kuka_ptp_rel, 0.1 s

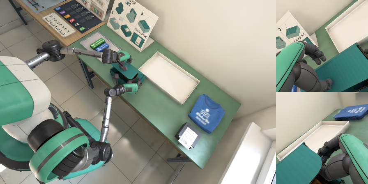R joints 20 10 -31 109 -41 -69 120, 597 -110 122, 82 30 -48, 40 -91 12, 9, tips 16 33 125, 24 59 126, 6 55 124, -10 43 56, -22 42 51. L joints 80 19 -68 93 34 -88 63, 593 -7 192, 12 1 -99, -99 -1 -12, 43, tips 15 -18 124, 24 -76 126, 6 -76 125, -10 -41 66, -22 -39 60. Torso joints 242. Base. Camera 163 -381 974, 39 22 -89, 66 -74 11

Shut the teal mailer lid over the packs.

R: PTP_REL {A1 -0.47, A2 0.22, A3 0.00, A4 0.52, A5 -0.08, A6 -0.05, A7 0.03}
R: GRIP(34.7)
R: SET_thumb({thumb_x -0.2, thumb_y -5.2, thumb_z 0.1})
R: SET_index({index_x -0.1, index_y 3.0, index_z -0.6})
R: SET_middle({middle_x 0.0, middle_y 5.8, middle_z 0.0})
R: SET_ring({ring_x 0.0, ring_y -1.0, ring_z 2.3})
R: SET_little({little_x 0.5, little_y -1.5, little_z 1.3})
L: PTP_REL {A1 -0.22, A2 0.21, A3 -0.14, A4 0.32, A5 -0.45, A6 0.31, A7 0.19}
L: GRIP(42.9)
